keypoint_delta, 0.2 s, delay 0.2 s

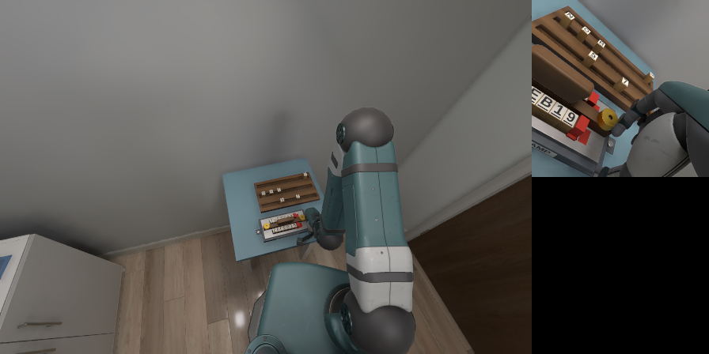R 178 844 331, 3 100 5, -6 -5 100, 25, tips 15 17 124, 20 71 125, 6 43 74. Base. Head 14 56. Camera 900, 0 83 56, 100 0 0

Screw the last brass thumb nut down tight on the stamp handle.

R502500500501500502502501493t500500500i499501500m500500499 B500500500
